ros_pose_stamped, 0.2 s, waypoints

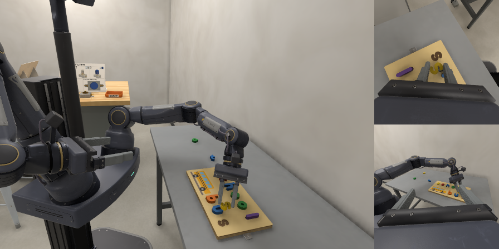R 295 -225 293, 51 84 -17, 86 -52 4, 110. L 598 -73 65, -2 -56 -83, -100 4 0, 32. Base. Camera 581 -654 558, -21 91 -36, 97 24 5
right_pose: {position: {x: 0.2952, y: -0.2254, z: 0.2932}, orientation: {x: -0.662, y: -0.387, z: -0.566, w: 0.304}}
right_gripper: {position: 0.1100}
left_pose: {position: {x: 0.5981, y: -0.0726, z: 0.0647}, orientation: {x: 0.663, y: -0.690, z: 0.203, w: 0.210}}
left_gripper: {position: 0.0324}
base: {forward: 0.0000, left: 0.0000, turn_left: 0.000}

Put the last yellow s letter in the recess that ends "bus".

right_pose: {position: {x: 0.2951, y: -0.2252, z: 0.2933}, orientation: {x: -0.661, y: -0.387, z: -0.567, w: 0.303}}
left_pose: {position: {x: 0.5981, y: -0.0742, z: 0.0648}, orientation: {x: 0.663, y: -0.689, z: 0.204, w: 0.209}}
left_gripper: {position: 0.0001}
base: {forward: 0.0001, left: -0.0001, turn_left: 0.000}
